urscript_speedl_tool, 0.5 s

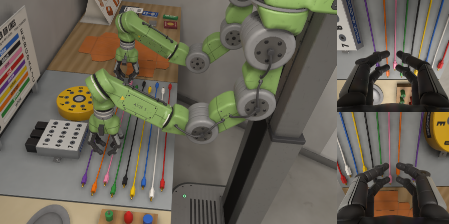R -119 752 1107, -2 100 0, -100 -2 2, 14, tips 18 -15 147, 18 15 147, -18 14 146, -18 -15 146. L -139 750 684, 0 100 0, 100 0 -8, 14, tips 18 15 147, 18 -15 146, -18 -15 146, -18 15 146. Base. Camera 839, 6 64 76, 100 -9 0

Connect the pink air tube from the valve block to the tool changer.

speedl(in_tool([-0.003, -0.012, 0.026, 0.02, 0.00, 0.02]), a=5) # right
rq_move(226) # right
set_thumb([0.000, 0.000, 0.000]) # right
set_index([0.000, 0.000, 0.000]) # right
set_middle([0.000, 0.000, 0.000]) # right
set_ring([0.000, 0.000, 0.000]) # right
speedl(in_tool([0.005, 0.009, 0.029, 0.00, 0.00, -0.02]), a=5) # left
rq_move(227) # left
set_thumb([0.000, 0.000, 0.000]) # left
set_index([0.000, 0.000, 0.000]) # left
set_middle([0.000, 0.000, 0.000]) # left
set_ring([0.000, 0.000, 0.000]) # left
set_base([0.000, 0.000, 0.000])
